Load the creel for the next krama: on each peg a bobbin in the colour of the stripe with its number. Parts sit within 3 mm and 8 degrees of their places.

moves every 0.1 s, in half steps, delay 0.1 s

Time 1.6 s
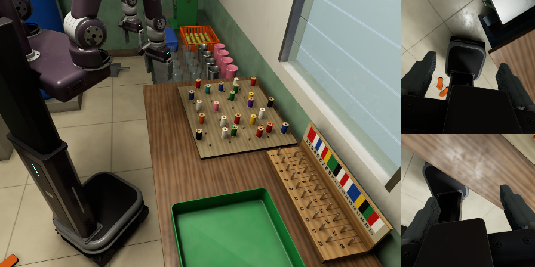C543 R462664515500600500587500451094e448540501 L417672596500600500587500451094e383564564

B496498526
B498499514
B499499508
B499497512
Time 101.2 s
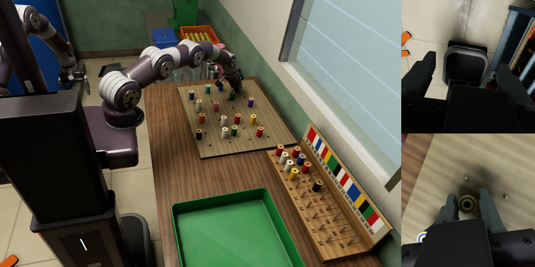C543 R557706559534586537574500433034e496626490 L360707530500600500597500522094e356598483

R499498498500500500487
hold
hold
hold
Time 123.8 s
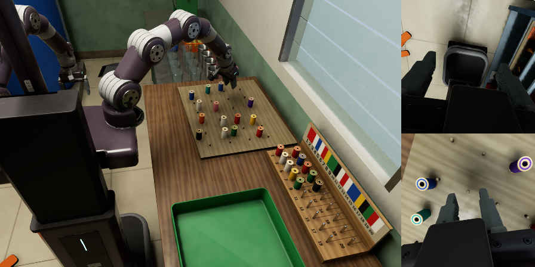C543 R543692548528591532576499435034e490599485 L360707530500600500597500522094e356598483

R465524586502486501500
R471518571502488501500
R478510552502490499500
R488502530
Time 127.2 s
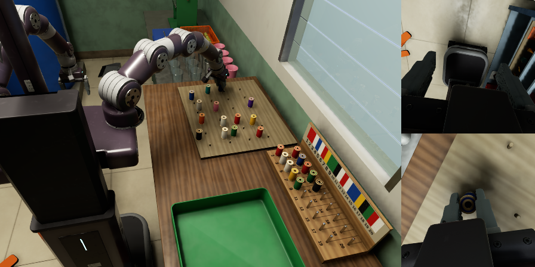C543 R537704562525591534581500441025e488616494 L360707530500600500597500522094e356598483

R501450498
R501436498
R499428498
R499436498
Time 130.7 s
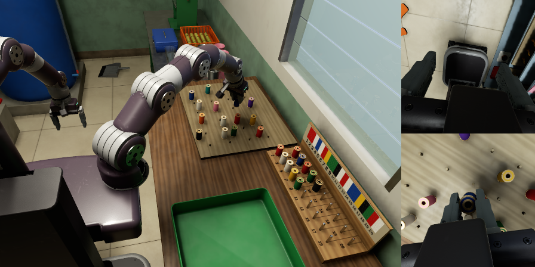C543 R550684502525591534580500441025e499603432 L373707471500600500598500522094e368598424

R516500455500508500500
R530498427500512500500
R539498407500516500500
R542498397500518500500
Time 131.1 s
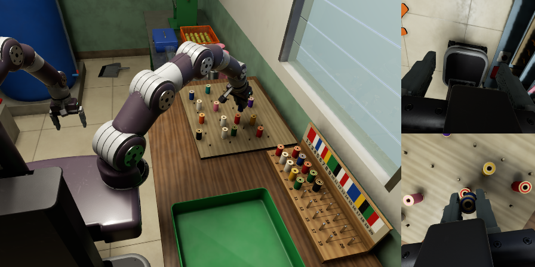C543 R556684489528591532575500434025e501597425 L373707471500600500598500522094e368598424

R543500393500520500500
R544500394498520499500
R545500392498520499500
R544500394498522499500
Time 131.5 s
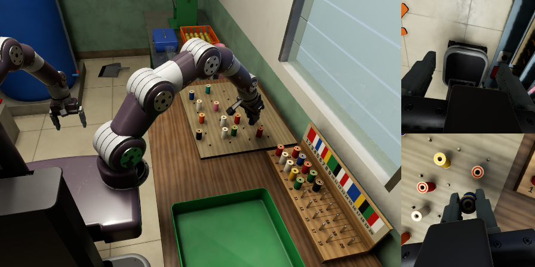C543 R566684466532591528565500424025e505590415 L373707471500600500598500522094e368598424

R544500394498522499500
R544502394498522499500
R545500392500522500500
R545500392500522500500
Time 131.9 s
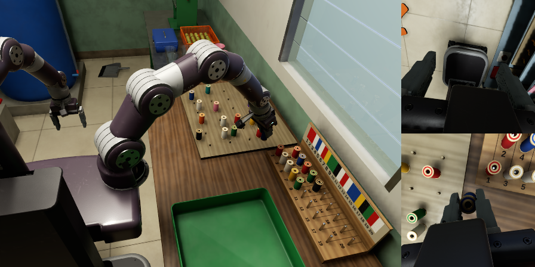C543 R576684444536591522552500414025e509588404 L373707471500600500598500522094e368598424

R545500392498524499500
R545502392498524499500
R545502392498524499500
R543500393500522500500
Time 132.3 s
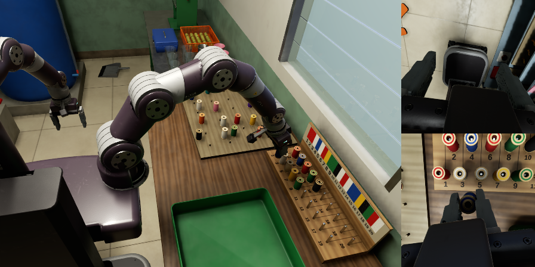C543 R587685418539591514534500406025e514587394 L373707471500600500598500522094e368598424

R544500394500522500500
R544500394498522499500
R544502394498524499500
R544500396499522498500
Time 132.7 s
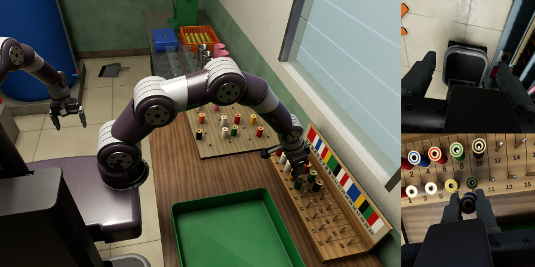C543 R595685398541591509520500402025e518590384 L373707471500600500598500522094e368598424

R544502396501522498500
R540506401500520500500
R536510410498518499500
R528510431498514499500
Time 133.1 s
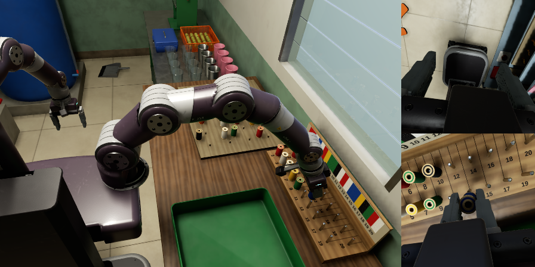C543 R604686377541591503506500400025e523595374 L373707471500600500598500522094e368598424

R518506455499508498500
R509502475
hold
hold
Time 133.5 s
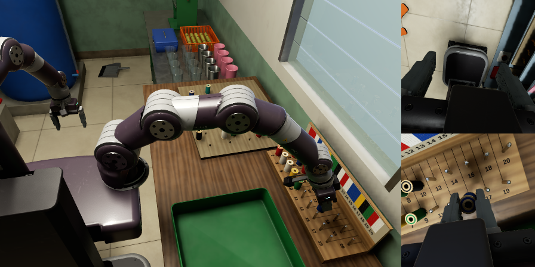C543 R607687371542591501502500400025e525597371 L373707471500600500598500522094e368598424

hold
hold
hold
R498500501
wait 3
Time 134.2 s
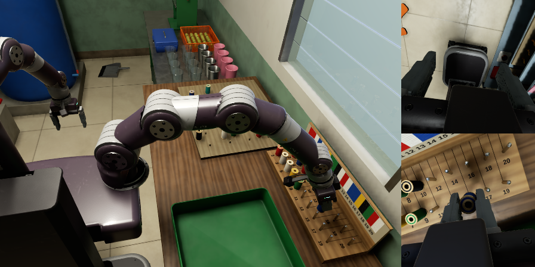C543 R607686371542591501502499400025e525597372 L373707471500600500598500522094e368598424

R499514504502502501500
R500528508501502502500
R498528506
R498520501
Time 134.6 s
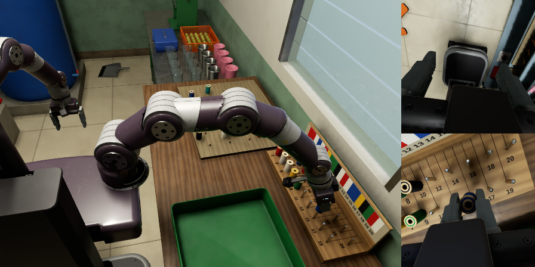C543 R607691372541591501501500400025e526600372 L373707471500600500598500522094e368598424

R498516499
R498518499
R498526499
R498532499
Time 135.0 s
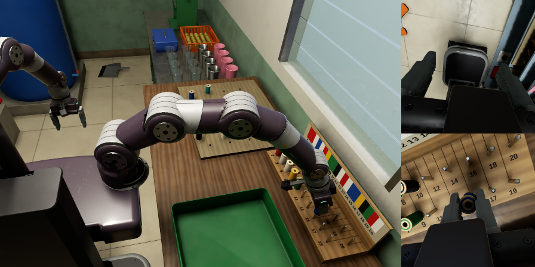C543 R607695372541591501501500400025e527603372 L373707471500600500598500522094e368598424

R498532499
R498532499
R500522500
R498514499
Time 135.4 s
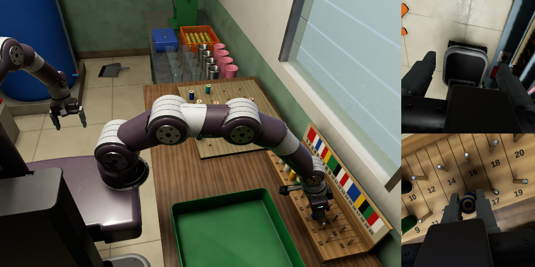C543 R607701372541591501501500400025e528607372 L373707471500600500598500522094e368598424

R498506499
hold
hold
R498500499500498500510
R498500499500498500505
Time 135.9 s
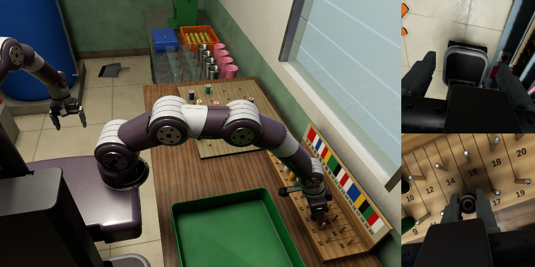C543 R607702372541591501502500400026e529608372 L373707471500600500598500522094e368598424

hold
hold
R498498499
R498490499
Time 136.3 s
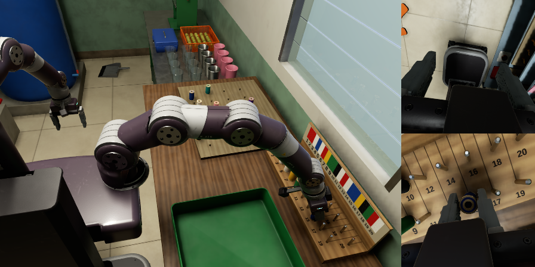C543 R607702372541591501502500400030e529608372 L373707471500600500598500522094e368598424

R498478499
R499464498
R498456501
R490454514500498500500
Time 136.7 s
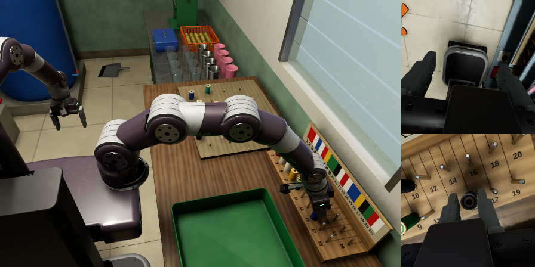C543 R607695372542591501502500400030e527603372 L373707471500600500598500522094e368598424

R477462533500494500505
R463476561500488500500
R451490582500484500500
R445498591500482500500
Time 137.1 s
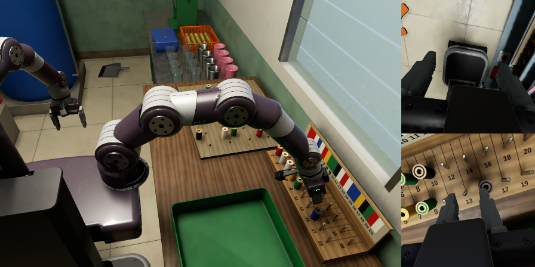C543 R600689385542591504510500401035e522594378 L373707471500600500598500522094e368598424

R443500592500480500500
R443500592500478500500
R442500594500478500500
R444502595500478500500
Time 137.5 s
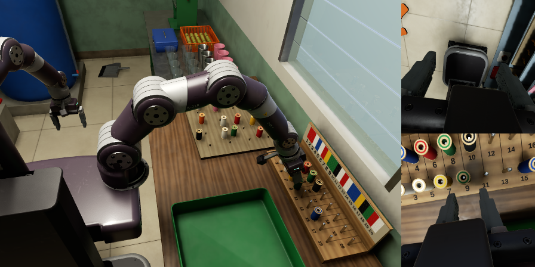C543 R588689405541591510525499403035e516589387 L373707471500600500598500522094e368598424

R444502597502478501500
R442502594501478502500
R442500596501476502500
R444500597502476501500
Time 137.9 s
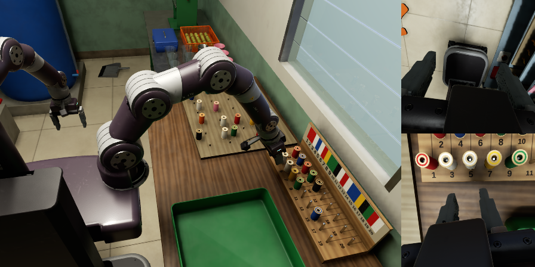C543 R576689425538591516541499409035e510586397 L373707471500600500598500522094e368598424

R442500596502476501500
R442502596502474501500
R442502596502474501500
R441502598502476501500
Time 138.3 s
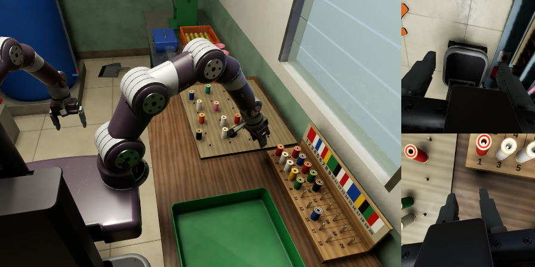C543 R564689446535591524557500418035e505586406 L373707471500600500598500522094e368598424

R442500596500476500500
R442502594500476500500
R442506596502476501500
R444514595502478501500
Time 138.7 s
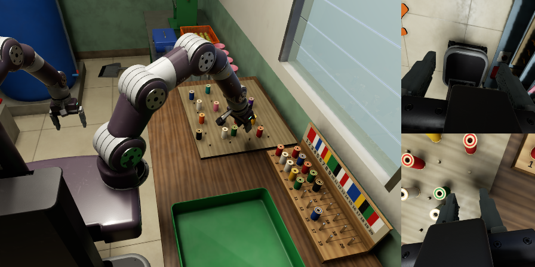C543 R550690469530591530572499430035e499588416 L373707471500600500598500522094e368598424

R445522593502478501500
R446524587502480501500
R453522577502482501500
R464514559502486501500
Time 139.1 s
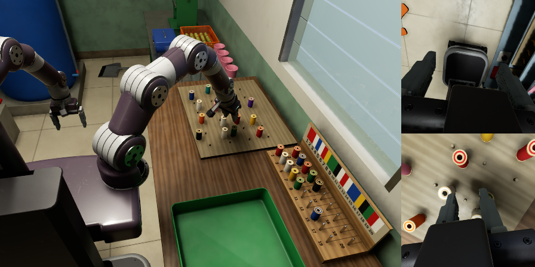C543 R539694487525591533580500441035e495594426 L373707471500600500598500522094e368598424

R475508539502490501500
R486504521
hold
hold
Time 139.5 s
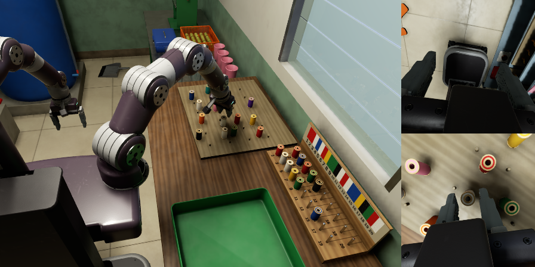C543 R537695491524591535582500443035e494597429 L373707471500600500598500522094e368598424

hold
R499500498
hold
R499500496
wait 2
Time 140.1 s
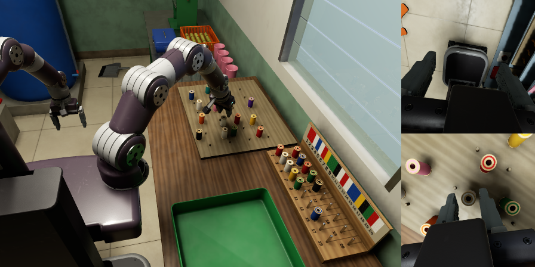C543 R537695491524591535582500443035e494597429 L373707471500600500598500522094e368598424

hold
R498510501
R497524503
R498534501
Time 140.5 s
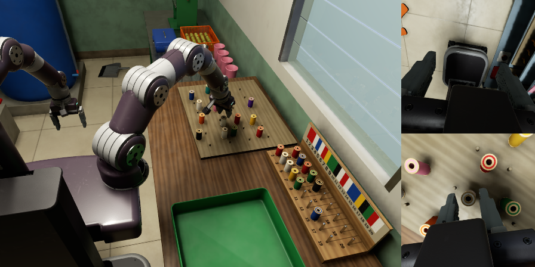C543 R537697492524591535582500443035e494598429 L373707471500600500598500522094e368598424

R498538499
R498534499
R499524498
R499514498
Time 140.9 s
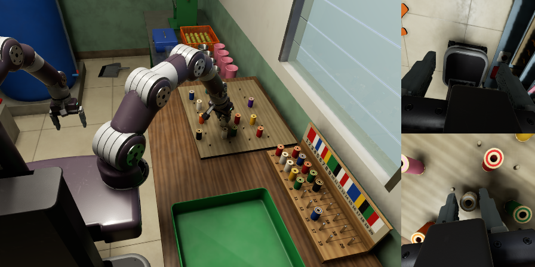C543 R536705492524591535582500443035e495603431 L373707471500600500598500522094e368598424

R501508498
hold
hold
R499500498500500500487
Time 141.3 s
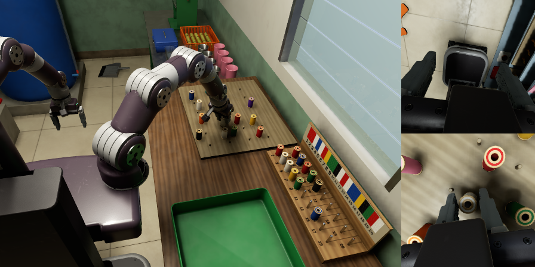C543 R537705492524591535582500443035e495604431 L373707471500600500598500522094e368598424

hold
hold
hold
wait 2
R499490498
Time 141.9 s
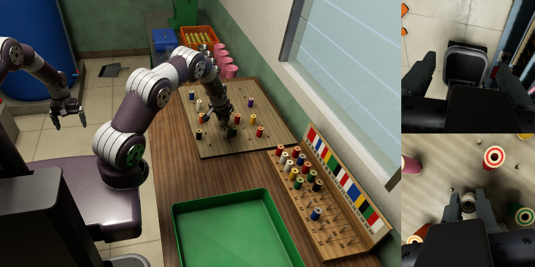C543 R537705492524591535582500443025e495604431 L373707471500600500598500522094e368598424

R499476498
R499462498
R501450498
R504438491
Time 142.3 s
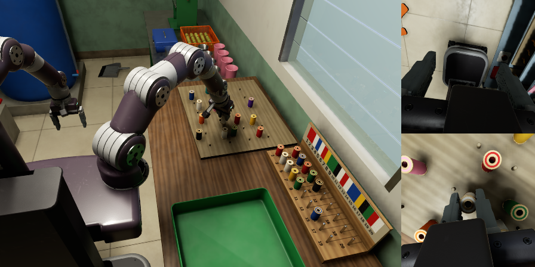C543 R537696492524591535582500443025e494599430 L373707471500600500598500522094e368598424

R511432480500504500500
R523444459500510500500
R540458436500514500500
R552480421500518500500
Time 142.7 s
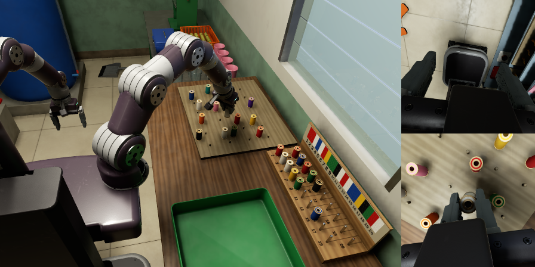C543 R542686484526590534579500438025e494589423 L373707471500600500598500522094e368598424

R559494410500522500500
R559500408498522499500
R559502408498522499500
R560502406500524500500
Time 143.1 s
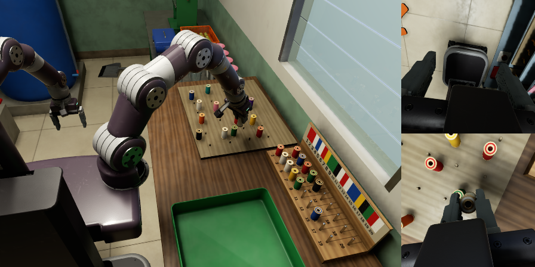C543 R555685465531591529568500427025e500586414 L373707471500600500598500522094e368598424

R560500406500524500500
R560502406498524499500
R560502406498524499500
R560502406498524499500
